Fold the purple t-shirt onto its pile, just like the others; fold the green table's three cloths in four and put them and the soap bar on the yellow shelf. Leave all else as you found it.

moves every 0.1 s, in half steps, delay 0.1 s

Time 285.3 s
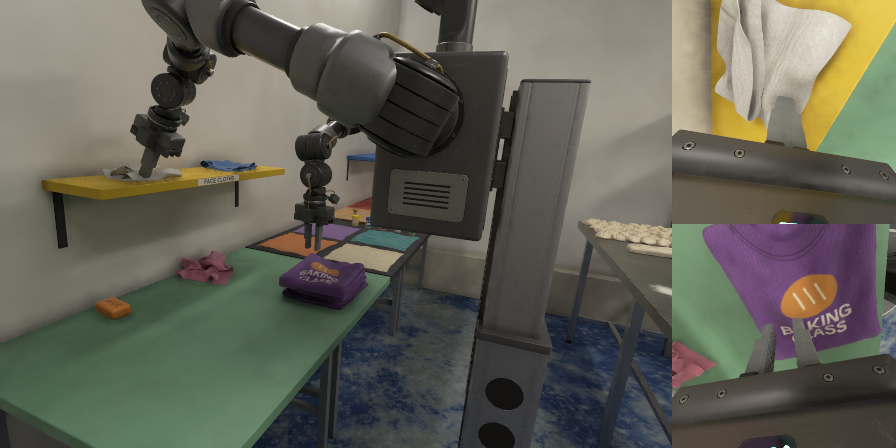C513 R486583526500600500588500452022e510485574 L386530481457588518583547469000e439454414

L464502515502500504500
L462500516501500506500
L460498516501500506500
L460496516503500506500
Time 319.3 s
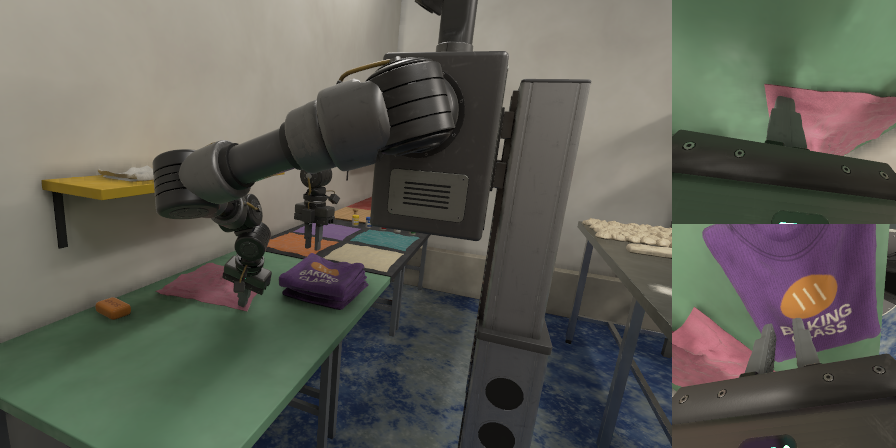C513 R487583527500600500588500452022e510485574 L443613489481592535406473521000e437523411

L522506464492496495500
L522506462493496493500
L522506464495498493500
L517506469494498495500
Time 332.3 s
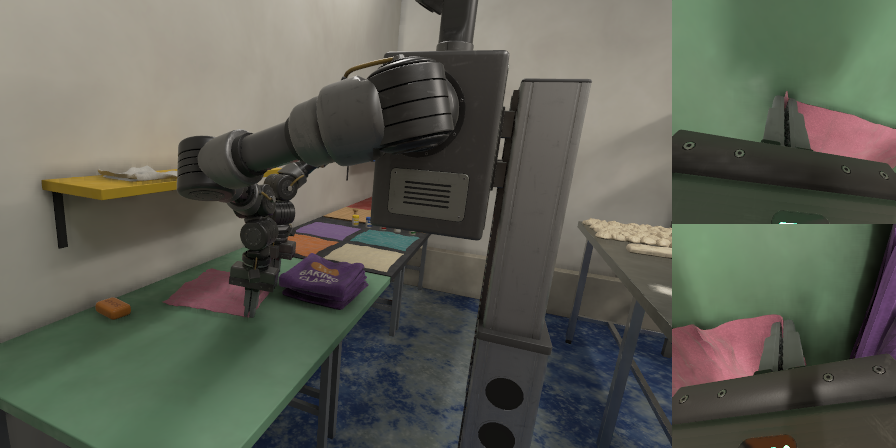C513 R457614537494600501598506483002e500505563 L450614477489599501401489509003e442518425

R502440496492494497500 L496442500505506488500
R503428494492494497500 L496428498505506490500
R499420494496498500500e505440513 L494420495503504494500
R499422492498502500500 L490422495500504498500e481430492
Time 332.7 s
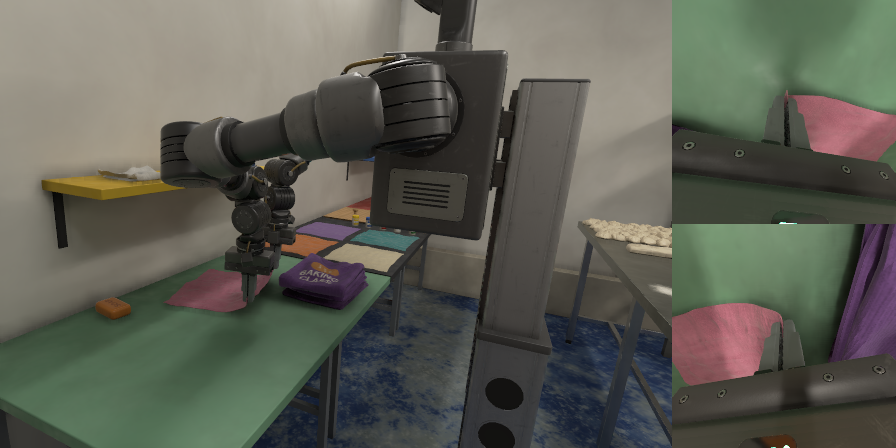C513 R457602536496600495599504487002e502498566 L449602476496600506401496512003e437512419

R497422492500504500500 L489422493500504500500e484416498
R497422490500504498500 L487422491500504500500e487424493
R497424488500504500500 L487424489500504500500e489420487
R496424483500506500500 L485424485500506500500
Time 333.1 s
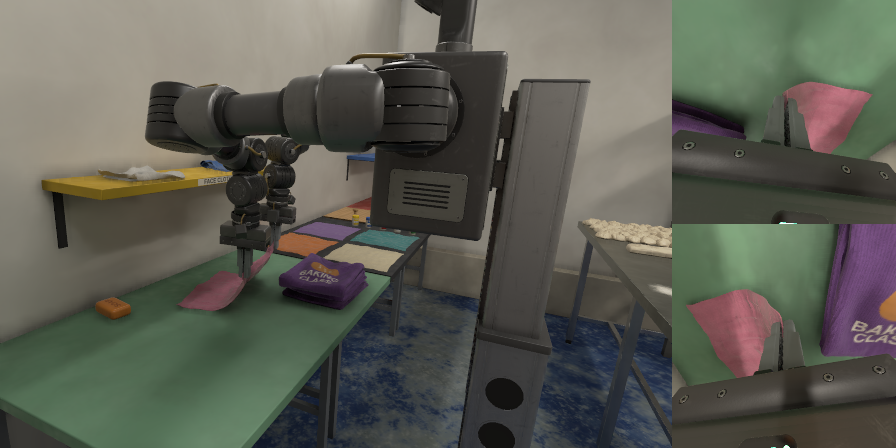C513 R456585535495600495599504484002e503486568 L447585475497600506401496515003e433497417

R494426479500506500500 L486424481500506500500e492422477
R494428477500506500500 L484426478500506500500e496416476
R495428473500506502500 L482428476500506500500e499424474
R495428469500506502500 L481430472500506502500e497438466
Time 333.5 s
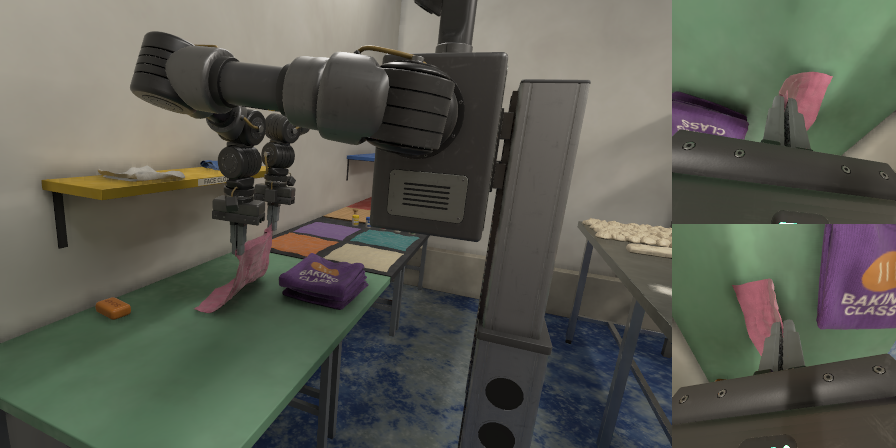C513 R455570530494600496598505480002e503476567 L444570471496600507402495519003e432480413

R494432463502506500500 L477432468500506502500e496446457
R490436459500508500500 L473436463500508500500
R489440453500508500500 L470440459500510500500e499450450
R487446448500508500500 L468446455500510500500e503442446
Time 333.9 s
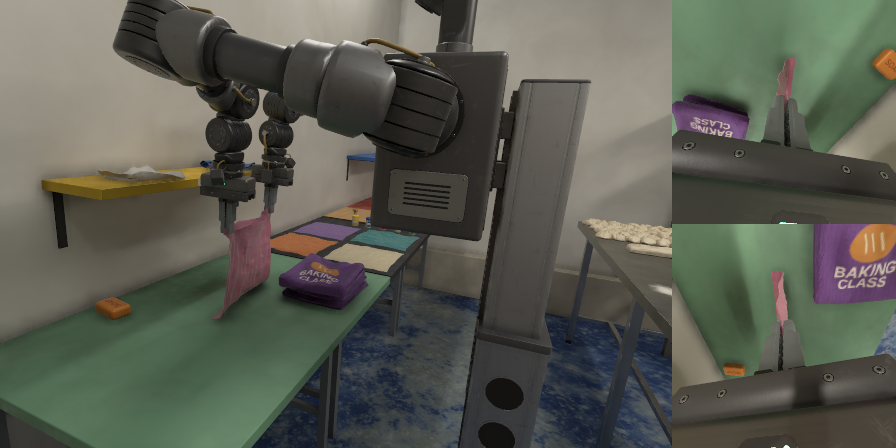C513 R454556523493600496597506475002e502467563 L439556464496600507403494524003e431468404

R483454444500510500500 L465454448498508500500e503448444
R482466438500510500500 L463466442498508500500e500468440
R476480431500510498500 L458480438500510500500e496484433
R473490429500508500500 L454488435500510500500
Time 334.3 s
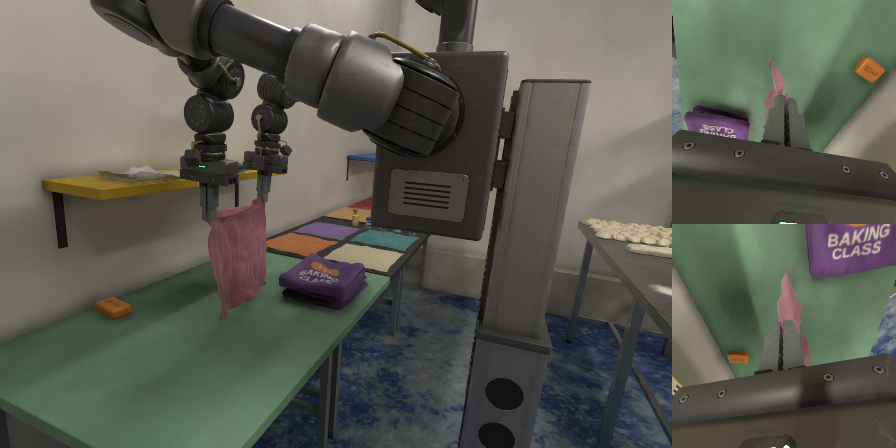C513 R451547511493600497595506469002e498461555 L432547453496600507405494530003e431458392

R471496429500508500500e464492438 L454494435500508500500
R471498429500510500500e467482430 L454498435500508500500
R473504431500508500500e467490430 L456506437500508500500
R472512435500506500500e468506437 L458514440498506500500
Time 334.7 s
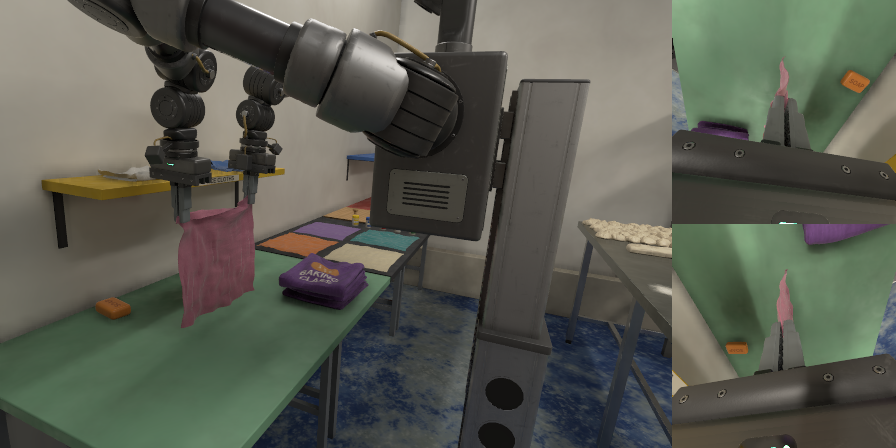C513 R444546496493600498593505463002e490458542 L422546440497600507407494536003e431458378

R477520448500506500500e475516451 L466520453498506500500
R481522466e481516466 L475520469
R491514485 L487512487500502502500
R498504498
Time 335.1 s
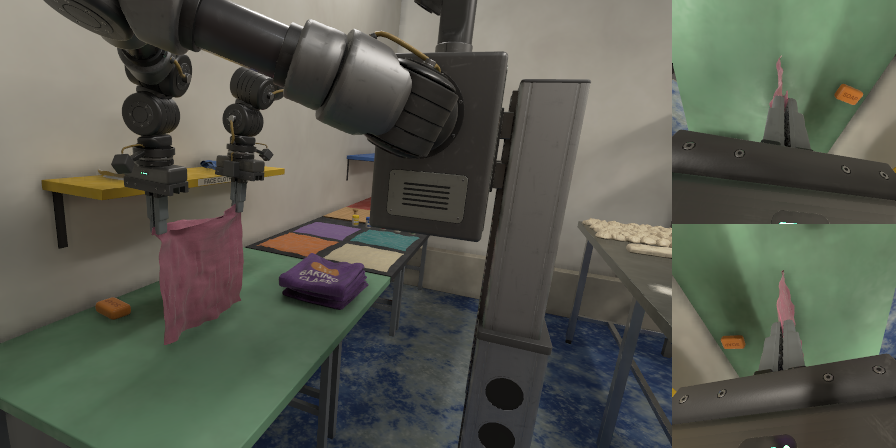C513 R440550486494600498591505460002e484460531 L416550430497600507408495540003e431460370

hold
hold
hold
R500500500500502500500
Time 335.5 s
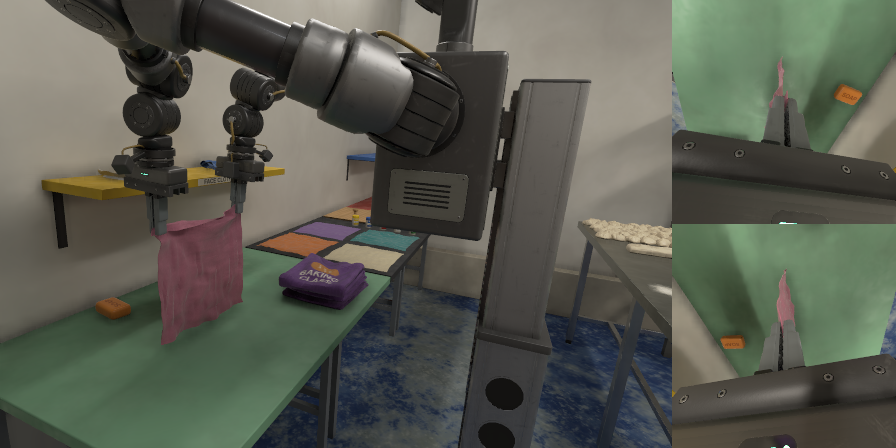C513 R440550486493600498591505460002e484461530 L416550431497600507409494540003e430460370

R500500500
hold
hold
hold
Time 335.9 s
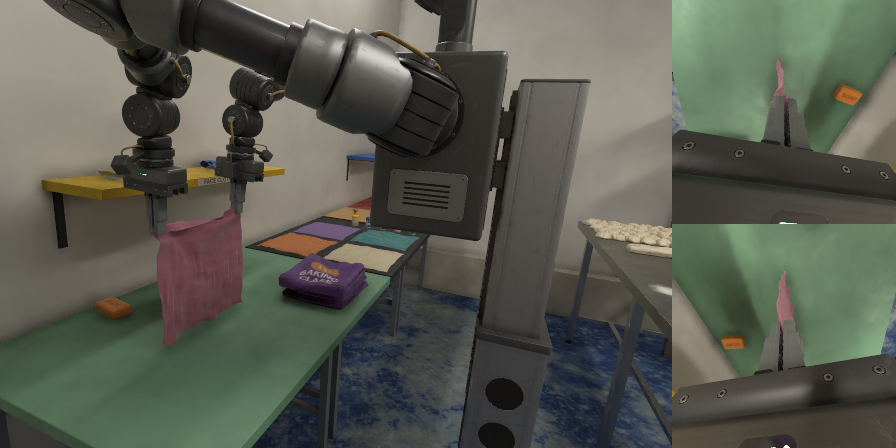C513 R440550486493600498591505459002e484461530 L416550431497600507408494540003e430460370

hold
hold
hold
L500500500
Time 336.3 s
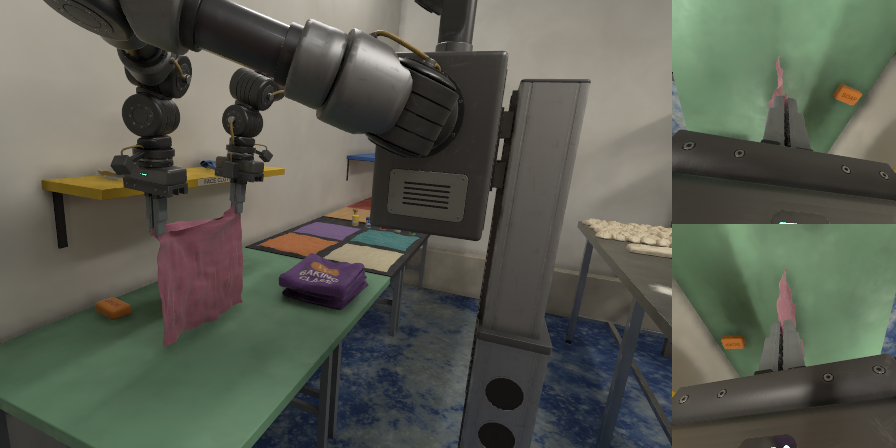C513 R440550486493600498591505459002e484461530 L416550430497600507408494540003e430460370

hold
hold
hold
hold
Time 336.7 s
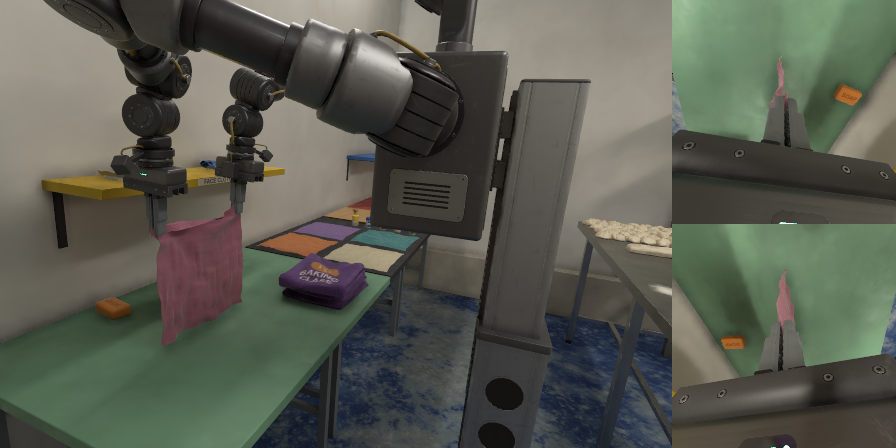C513 R440550486493600498591505459002e484461530 L416550430497600507408494540003e430460370

hold
R509510493 L511510491
R520524484 L520524484
R530536477500500502500 L530536479
R539544476 L537544475502500500500
